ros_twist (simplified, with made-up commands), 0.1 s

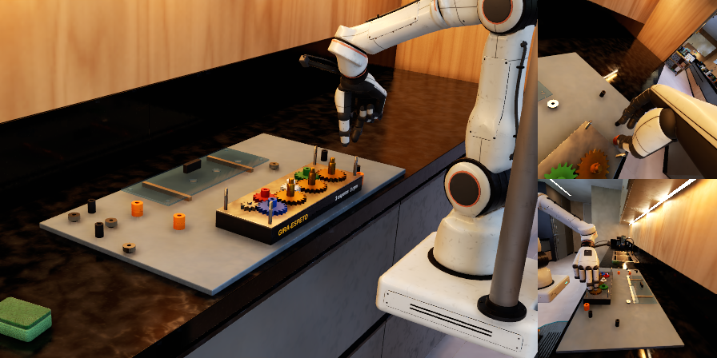R 479 -223 146, 2 -1 -100, 18 -98 1, 24, tips 21 44 177, 34 89 178, 9 89 178, -14 57 88, -31 57 80. Base. Camera -362 1471 736, 50 -79 -36, -83 -55 5

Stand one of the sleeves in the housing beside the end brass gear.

twist: {linear: {x: 0.006, y: -0.181, z: -0.107}, angular: {x: 0.03, y: 0.02, z: -0.88}}
gripper: {position: 0.024}
thumb: {thumb_x: 0.000, thumb_y: 0.000, thumb_z: 0.000}
index: {index_x: 0.000, index_y: 0.000, index_z: 0.000}
middle: {middle_x: 0.000, middle_y: 0.000, middle_z: 0.000}
ring: {ring_x: 0.000, ring_y: 0.000, ring_z: 0.000}
little: {little_x: 0.010, little_y: -0.005, little_z: 0.005}
cmd_vel: {linear: {x: 0.000, y: 0.000}, angular: {z: 0.00}}
